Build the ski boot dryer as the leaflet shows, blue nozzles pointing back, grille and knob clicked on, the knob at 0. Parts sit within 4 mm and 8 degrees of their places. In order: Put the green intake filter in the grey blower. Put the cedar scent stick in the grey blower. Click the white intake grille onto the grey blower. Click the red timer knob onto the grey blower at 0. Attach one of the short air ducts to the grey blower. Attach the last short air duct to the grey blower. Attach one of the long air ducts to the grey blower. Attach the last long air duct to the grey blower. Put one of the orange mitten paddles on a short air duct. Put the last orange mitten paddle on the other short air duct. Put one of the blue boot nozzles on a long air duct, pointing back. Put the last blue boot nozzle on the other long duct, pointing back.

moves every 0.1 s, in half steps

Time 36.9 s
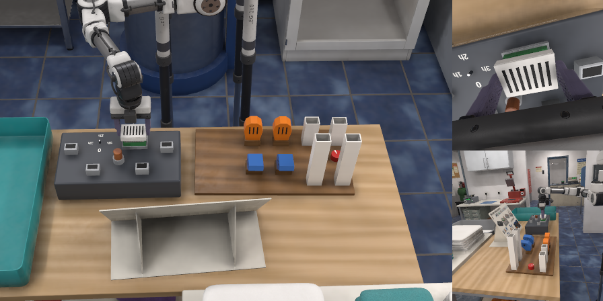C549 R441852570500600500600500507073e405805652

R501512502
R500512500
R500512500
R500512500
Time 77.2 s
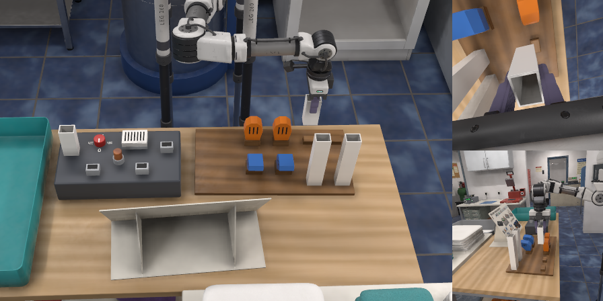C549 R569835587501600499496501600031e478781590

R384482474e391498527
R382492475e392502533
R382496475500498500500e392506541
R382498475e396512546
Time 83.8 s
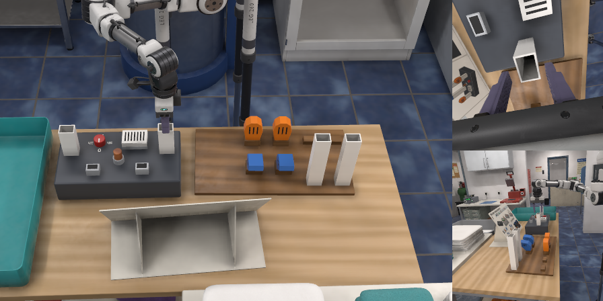C549 R466833564500600499493501600048e412789636

R521460498e511474488
R546480493e519486471
R573486490500502500500e529482457
R598490488e540484442
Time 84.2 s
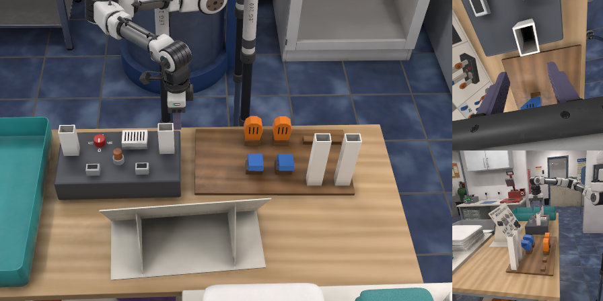C549 R476828562499600499493501600054e416784631

R612494488e551482432
R621494487e559486427
R620494485e565486428
R620494485501502497500e572490428
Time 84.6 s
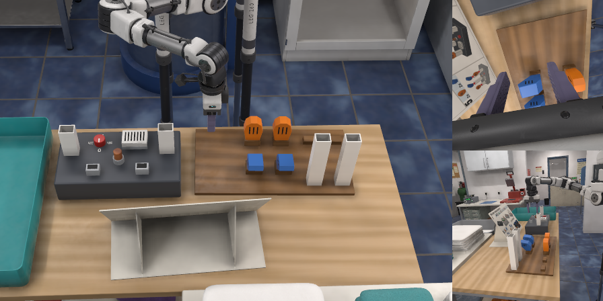C549 R501827560499600500494500600054e428781617

R618494486e577490432
R618494486500502500500e582490436
R618496486e588486441
R620494485e593488445
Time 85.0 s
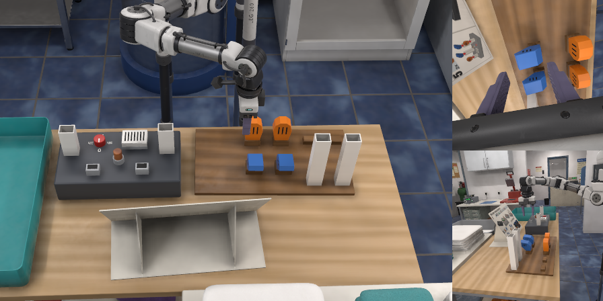C549 R525826557499600500495500600054e445779603

R621494487e596492450
R621494487e600494455
R618496486499502498500e606494460
R618494486e606498468
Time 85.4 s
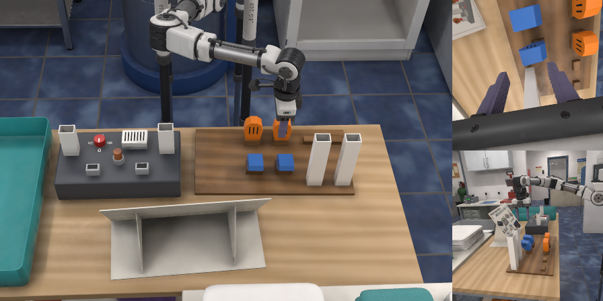C549 R549824554500600500496500600054e465777594

R618494486e610498474
R615496485
R606500487
R575506490
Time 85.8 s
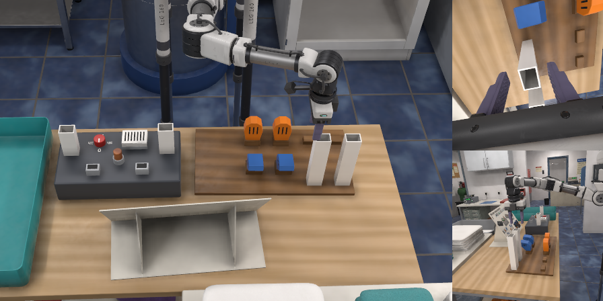C549 R572824552500600500496500600054e488778590

R543510496
R519510497500502500500
R513510498
hold
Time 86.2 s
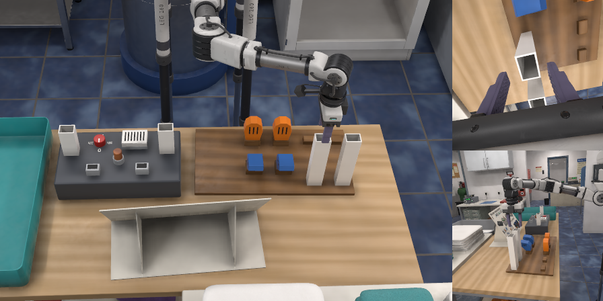C549 R576826552500600500497500600054e495780589

R502504499
hold
hold
hold
R500512500e496500501
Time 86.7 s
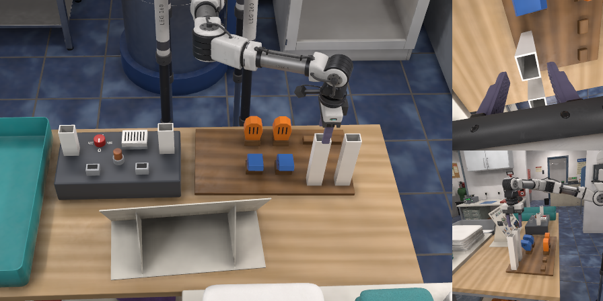C549 R576826552500600500497500600054e495780589

R499524503e494504499
R499540503e495512496
R501548502
R500548500
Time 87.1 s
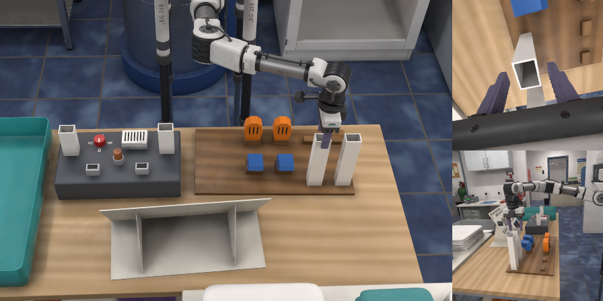C549 R576833552500600500497500600054e494782589

R500542500
R500532500
R500522500
hold
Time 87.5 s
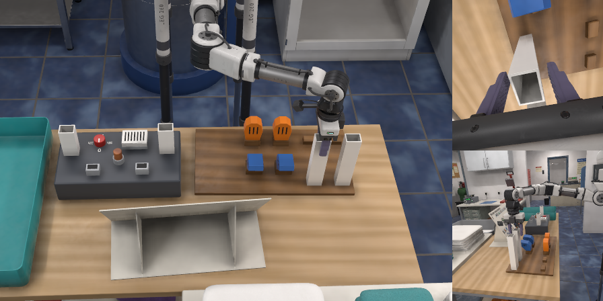C549 R576840552500600500497500600054e493786588

hold
R500500500
R500500500500500500460
R500500500500500500460
R500500500500500500460
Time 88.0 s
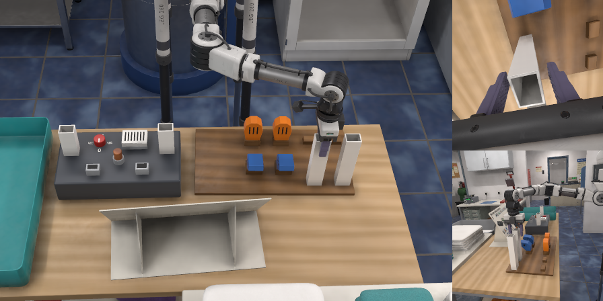C549 R576840552500600500497500600050e493786588

hold
R500500500500500500460
R500500500500500500468
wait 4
R500478500
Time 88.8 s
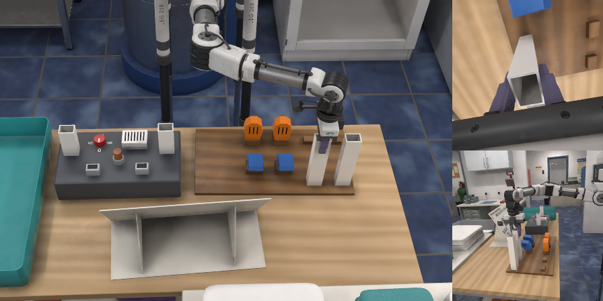C549 R576840552500600500497500600031e493786588

R500452500e502474506
R494422499e504456509
R486406500
R467402498
